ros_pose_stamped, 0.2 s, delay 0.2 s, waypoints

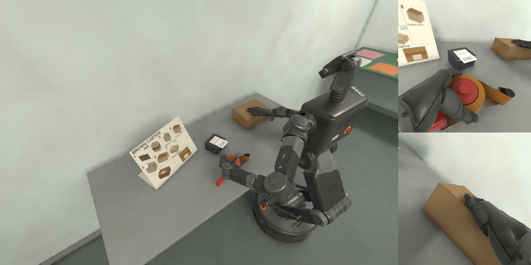R 499 -21 851, 39 17 -90, 85 31 43, 28, tips 55 104 74, 26 142 99, 4 153 102, -18 144 98, -40 123 85. L 224 435 880, 9 -67 -74, -99 -13 0, 96, tips 16 6 124, 21 -113 120, 4 -111 123, -13 -108 121, -28 -105 102. Base. Camera -394 950 1876, 67 -32 -67, -50 -86 -8
right_pose: {position: {x: 0.4986, y: -0.0206, z: 0.8510}, orientation: {x: 0.556, y: 0.801, z: 0.187, w: 0.116}}
right_gripper: {position: 0.0285}
right_thumb: {thumb_x: 0.0554, thumb_y: 0.1041, thumb_z: 0.0743}
right_index: {index_x: 0.0265, index_y: 0.1421, index_z: 0.0989}
right_middle: {middle_x: 0.0043, middle_y: 0.1531, middle_z: 0.1021}
right_ring: {ring_x: -0.0175, ring_y: 0.1444, ring_z: 0.0983}
right_little: {little_x: -0.0399, little_y: 0.1226, little_z: 0.0854}
left_pose: {position: {x: 0.2239, y: 0.4346, z: 0.8795}, orientation: {x: 0.701, y: -0.615, z: 0.270, w: 0.238}}
left_gripper: {position: 0.0960}
left_thumb: {thumb_x: 0.0162, thumb_y: 0.0062, thumb_z: 0.1236}
left_index: {index_x: 0.0210, index_y: -0.1132, index_z: 0.1198}
left_middle: {middle_x: 0.0037, middle_y: -0.1106, middle_z: 0.1229}
left_ring: {ring_x: -0.0127, ring_y: -0.1080, ring_z: 0.1207}
left_little: {little_x: -0.0277, little_y: -0.1046, little_z: 0.1018}
base: {forward: 0.0000, left: 0.0000, turn_left: 0.000}

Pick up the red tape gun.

right_pose: {position: {x: 0.4974, y: -0.0211, z: 0.8463}, orientation: {x: 0.557, y: 0.803, z: 0.179, w: 0.111}}
right_gripper: {position: 0.0280}
right_thumb: {thumb_x: 0.0543, thumb_y: 0.1043, thumb_z: 0.0743}
right_index: {index_x: 0.0275, index_y: 0.1448, index_z: 0.0941}
right_middle: {middle_x: 0.0044, middle_y: 0.1512, middle_z: 0.1041}
right_ring: {ring_x: -0.0174, ring_y: 0.1433, ring_z: 0.0983}
right_little: {little_x: -0.0398, little_y: 0.1226, little_z: 0.0847}
left_pose: {position: {x: 0.2239, y: 0.4346, z: 0.8995}, orientation: {x: 0.703, y: -0.613, z: 0.272, w: 0.236}}
left_gripper: {position: 0.0882}
left_thumb: {thumb_x: 0.0137, thumb_y: -0.0132, thumb_z: 0.1246}
left_index: {index_x: 0.0204, index_y: -0.0874, index_z: 0.1265}
left_middle: {middle_x: 0.0040, middle_y: -0.0985, middle_z: 0.1248}
left_ring: {ring_x: -0.0119, ring_y: -0.1028, ring_z: 0.1220}
left_little: {little_x: -0.0276, little_y: -0.1046, little_z: 0.1017}
base: {forward: 0.0004, left: 0.0006, turn_left: 0.000}
